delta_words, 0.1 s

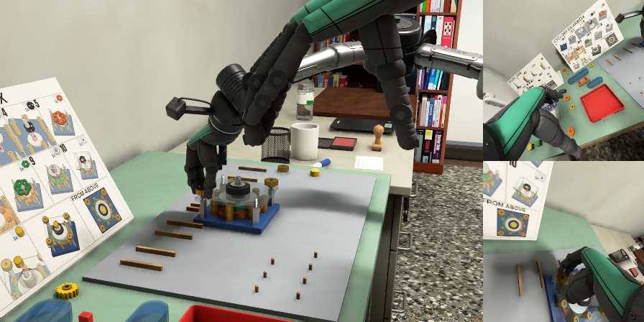R -66 331 945, 0 100 -1, -48 0 88, 17, tips 14 31 124, 24 63 125, 5 63 124, -9 40 61, -21 39 55. L 74 102 434, 0 100 0, 98 0 -22, 96, tips 15 12 123, 21 -106 124, 4 -106 125, -13 -107 122, -28 -104 102. Base. Camera 408, 0 28 96, 100 -1 0

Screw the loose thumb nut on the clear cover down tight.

R up 2 away 1 tipaway 1 cw 28 tipright 1 close 14t501504499i499499500m500499500r500500500l500500501 L right 0 B500500500
